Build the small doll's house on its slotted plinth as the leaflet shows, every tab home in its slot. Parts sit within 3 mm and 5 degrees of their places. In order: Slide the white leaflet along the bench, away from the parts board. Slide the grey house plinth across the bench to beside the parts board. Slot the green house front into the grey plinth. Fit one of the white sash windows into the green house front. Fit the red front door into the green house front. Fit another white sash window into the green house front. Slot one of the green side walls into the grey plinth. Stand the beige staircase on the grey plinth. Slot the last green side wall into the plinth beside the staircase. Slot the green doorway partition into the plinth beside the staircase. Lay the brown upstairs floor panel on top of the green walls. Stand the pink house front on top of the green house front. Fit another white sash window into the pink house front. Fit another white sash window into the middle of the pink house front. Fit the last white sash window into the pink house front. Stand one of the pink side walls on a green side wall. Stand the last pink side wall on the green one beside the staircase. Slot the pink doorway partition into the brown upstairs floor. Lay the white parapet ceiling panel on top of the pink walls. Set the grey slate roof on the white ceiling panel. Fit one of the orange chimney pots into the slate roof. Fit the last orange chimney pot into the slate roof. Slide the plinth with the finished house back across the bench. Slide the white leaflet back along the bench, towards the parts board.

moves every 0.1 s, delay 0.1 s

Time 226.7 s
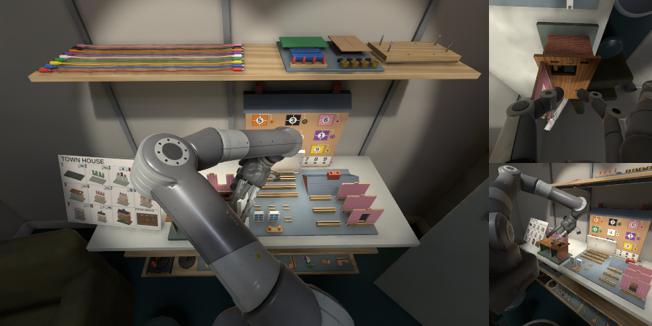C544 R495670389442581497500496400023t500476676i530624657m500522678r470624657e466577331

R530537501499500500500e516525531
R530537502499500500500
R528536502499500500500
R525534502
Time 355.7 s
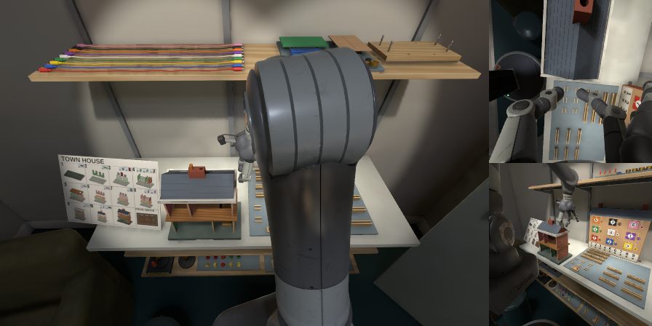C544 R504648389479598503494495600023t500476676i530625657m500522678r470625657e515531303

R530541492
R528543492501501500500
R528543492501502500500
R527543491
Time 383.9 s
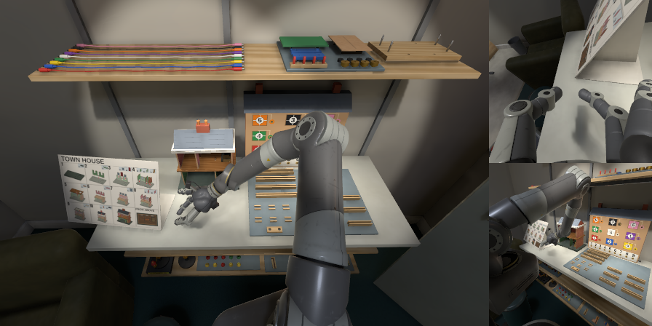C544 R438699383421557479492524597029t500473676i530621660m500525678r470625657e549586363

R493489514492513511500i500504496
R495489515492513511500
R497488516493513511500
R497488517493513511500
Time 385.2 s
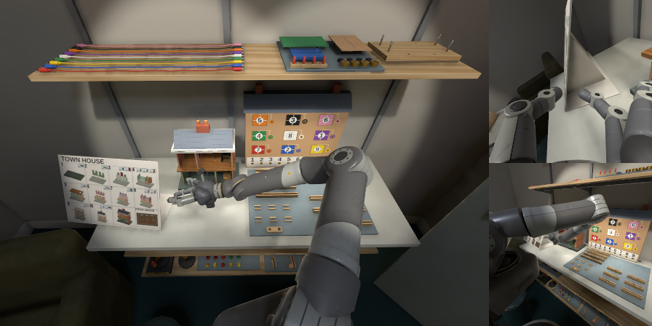C544 R433689398404527505517548586030t500473676i530621660m500525678r470625657e572612361

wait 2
R491501499
R481502499
R475503500i500505496
R475504501
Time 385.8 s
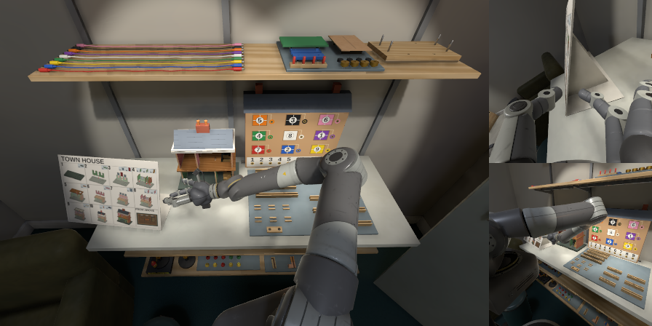C544 R428689397404527504517548586030t500473676i530621660m500525678r470625657e570614363

R478504500i500503497
R482503501
R484503500
R486503500
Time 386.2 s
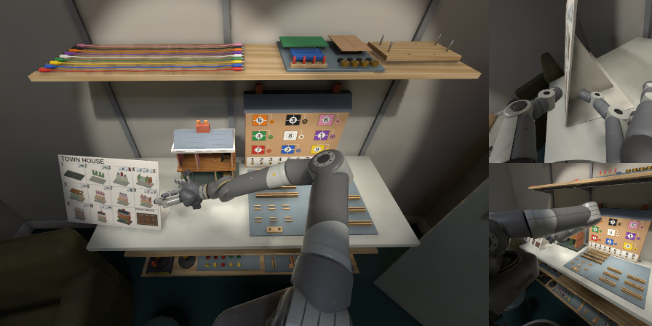C544 R418691398404527504517548586030t500473676i530625657m500525678r470625657e563618366

R487503501
R488503500
R493502500
hold
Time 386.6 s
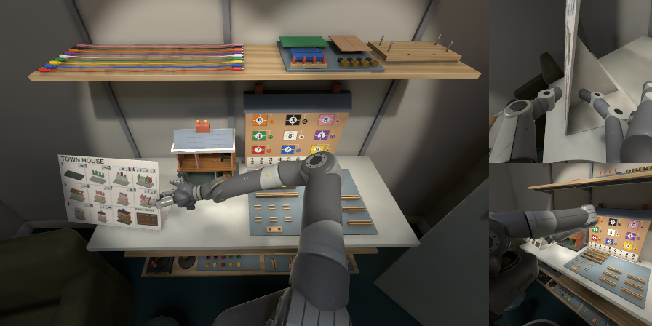C544 R413692398404527504517548586030t500473676i530625657m500525678r470625657e559621367

hold
Rt500503500m500496500
Rt500504500m500495500
hold
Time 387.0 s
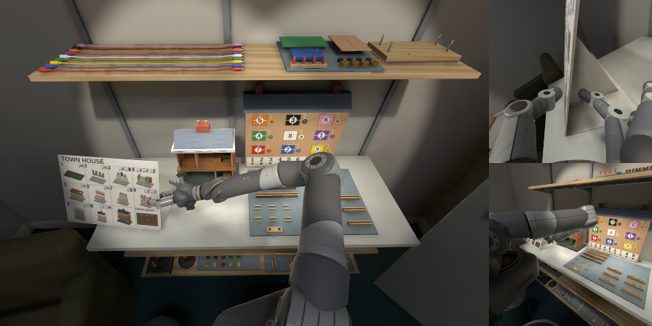C544 R413692398404527505517548586027t500473676i530625657m500524678r470625657e559622367

Rt500504500m500495500
Rt500504500m500495500
Rt500504500m500495500
Rt500504500m500495500
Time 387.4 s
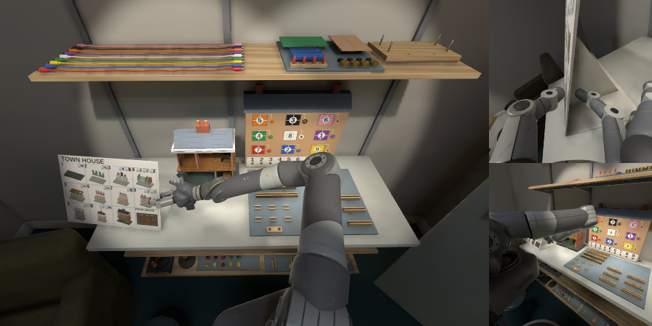C544 R413692398404527505517548586017t500478675i530625657m500518678r470625657e559622367

Rt500504500m500495500
Rt500504500m500495500
Rt500504500m500495500
Rt500499500m500495500
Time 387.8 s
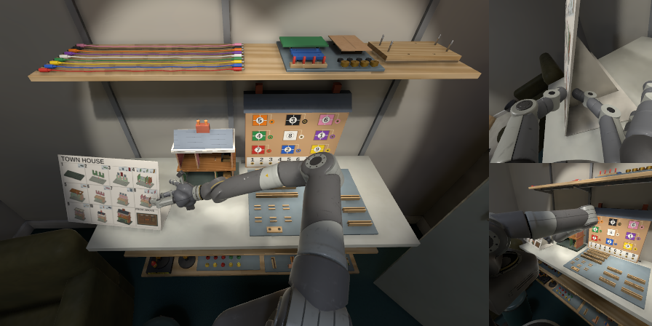C544 R412692398404527505517548586006t500482676i530625657m500512678r470625657e559622367

Rm500495500
Rt500502499i500499501m500496498r500499500
Rt500509497i500494505m500490495r500496503
Rt500514495i500493506m500484491r500493506
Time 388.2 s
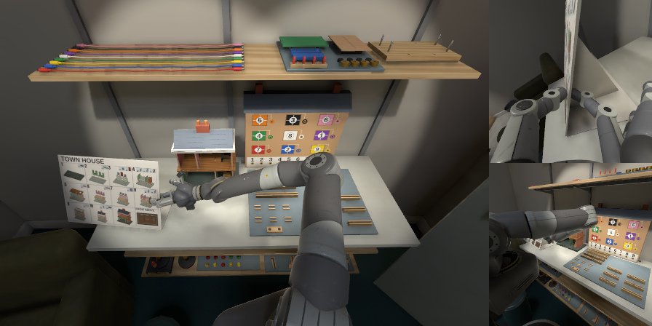C544 R413692398404527505517548586001t500482675i530624657m500507677r470623658e559622367

Rt500513495i500493506m500483491r500492506
Ri500492506m500484492r500492506
Ri500492506r500492506
Ri500492506r500492505
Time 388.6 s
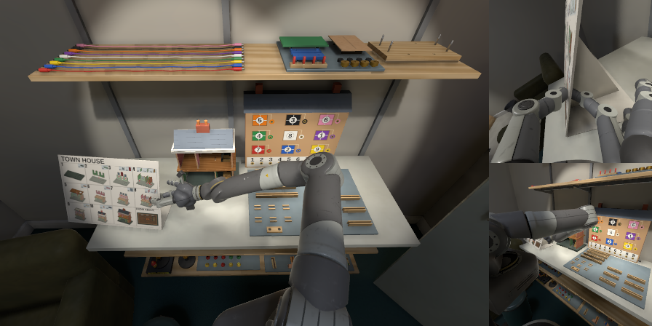C544 R413692398404527505517548586000t500485675i530615665m500506676r470615665e559622367

R502500500i500492505r500492505
R510500500i500492505r500492505
R519500500500499500500i500492505r500492505e509489497
R525500500i500492504r500492505e511485496
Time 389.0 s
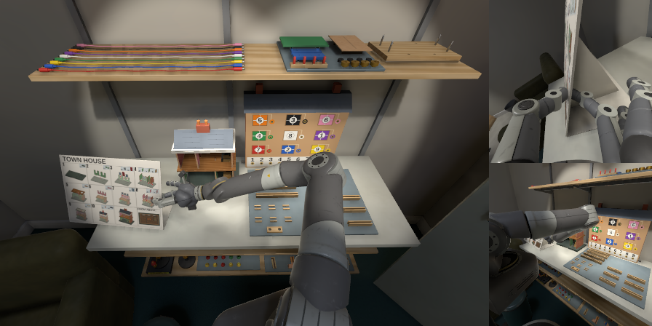C544 R416692398404527504517548586000t500485675i530606671m500506676r470605671e560621367

R526500500500498500500r500492504
R526500500
R526500500500498500500i500496502
R527500500i500496502r500497501
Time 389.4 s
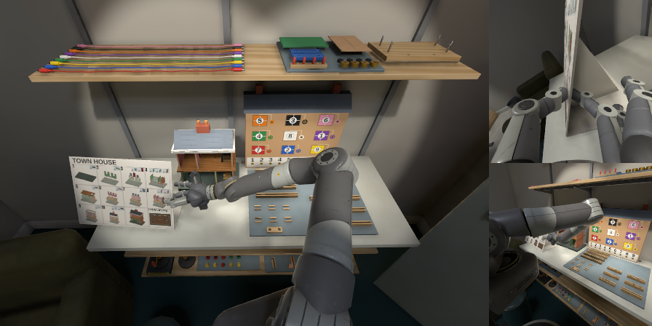C544 R428693398404527502515547587000t500485675i530598675m500506676r470596676e567614364

R526500499500498500500
R526500499500498500500
R526500500500498500500
R526500501500498500500
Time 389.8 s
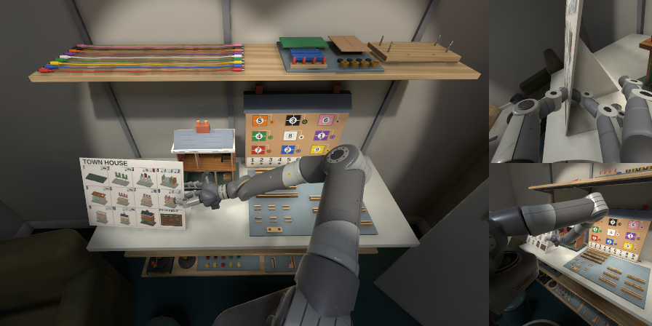C544 R440693397404527500513547587000t500485675i530595676m500506676r470594676e572609361

R526500500500498500500
R526500500500498500500
R526500500500498500500
R525500500500498500500
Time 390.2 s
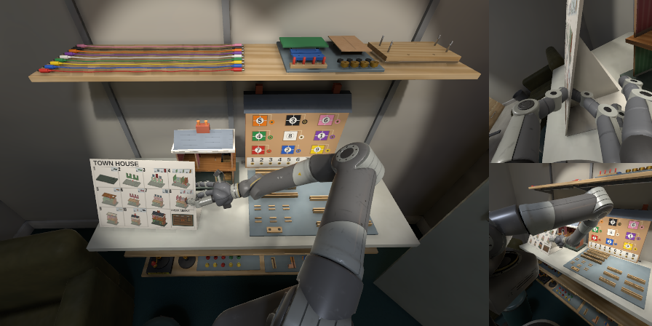C544 R451693397404527498511547587000t500485675i530595676m500506676r470594676e575606359

R525500500500498500500
R524500500
R521500500500499500500
R512500500
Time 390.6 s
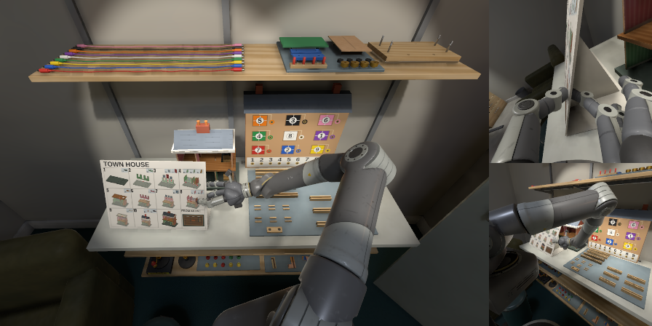C544 R461693397404527496510547588000t500485675i530595676m500506676r470594676e580603356

hold
hold
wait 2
Rt500506498m500492496
R500500500t500501500m500499500
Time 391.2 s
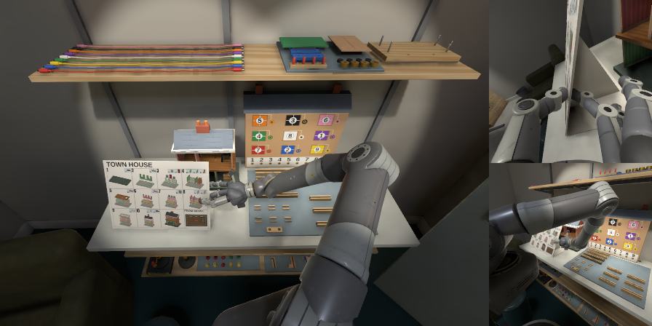C544 R463693397404527495509547588000t500485675i530595676m500507676r470594676e581603355

Rt500498500m500501500
Rt500497500m500502500
Rt500496500m500503500
Rt500495500i500508496m500508500r500509496
Ri500517491m500508501r500517491
Rt500499500i500517490m500507501r500517491
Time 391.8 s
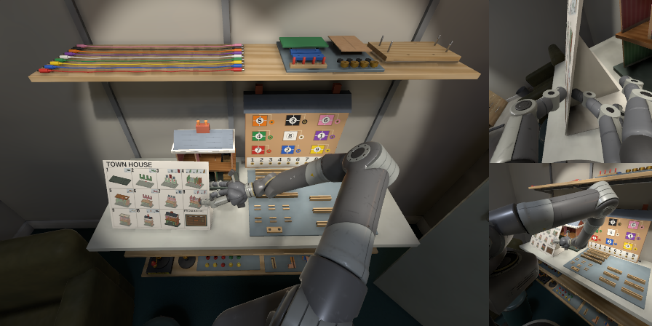C544 R463693397404527495509547588009t500480675i530599675m500512677r470599675e581603355

Ri500516489m500504501r500516489
Ri500513490r500515489
R506499500t500491500i500512491m500510500r500512491
R516498500t500483500m500518500
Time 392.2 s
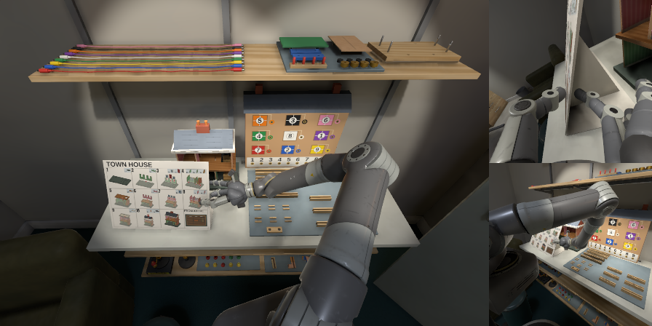C544 R464693397404527495509547588017t500478675i530621660m500519678r470622659e581602355

R525497499t500475500i500504497m500525500r500502498
R530496497t500479500m500521500r500502498
R532494494
R533490489t500493500
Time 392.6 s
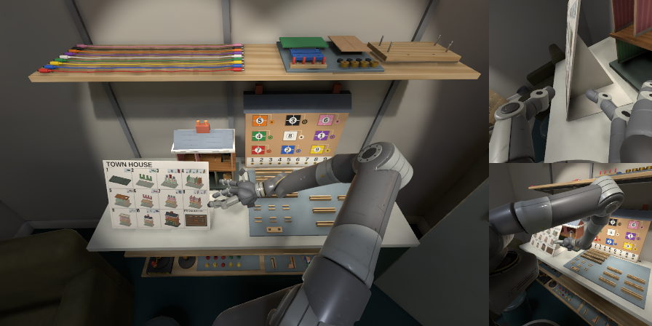C544 R475691396404527496509547588062t500457676i530624658m500542678r470622659e585600351

R534486483
R535482478i500501499
R536480475r500503497
R536479474
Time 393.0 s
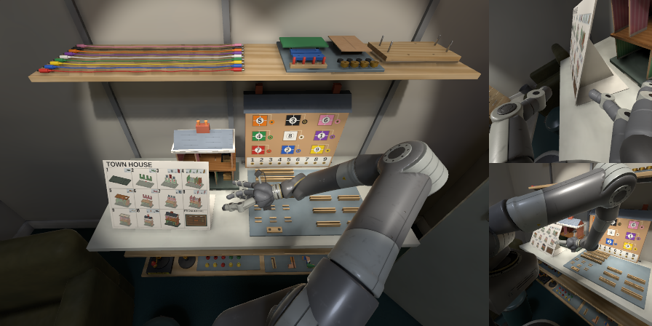C544 R491684388404527496510547588069t500453676i530624658m500545678r470622659e593591341

R535480474
R534481476i500502498
R529484479499498501500r500504496
R522488484
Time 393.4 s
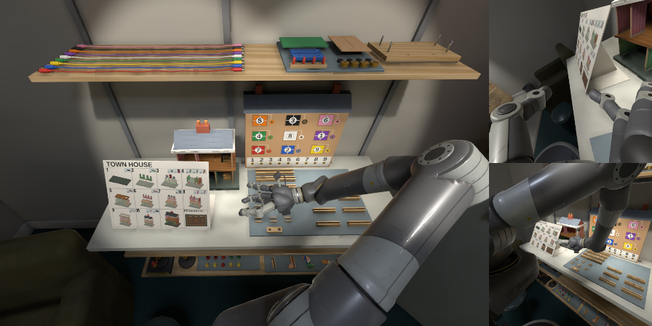C544 R507675376404527496510547588070t500452676i530623659m500545678r470622659e600577325

R513493491
R505496497
hold
hold
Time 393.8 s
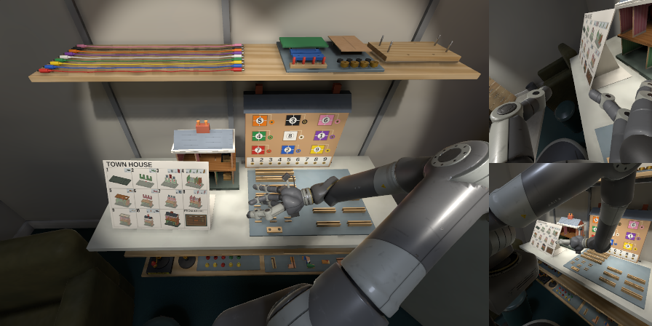C544 R511673373404527495509548588070t500452676i530623659m500545678r470622659e601575322

hold
hold
hold
hold
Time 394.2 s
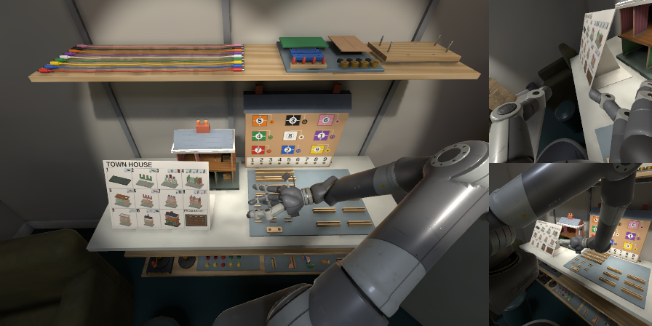C544 R511673373404527495508548587070t500452676i530623659m500545678r470622659e601576322

hold
hold
hold
hold
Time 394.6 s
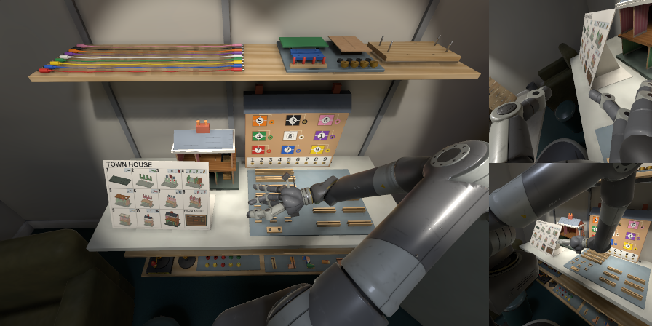C544 R511673373404527495508548587070t500452676i530623659m500545678r470622659e601576322

done
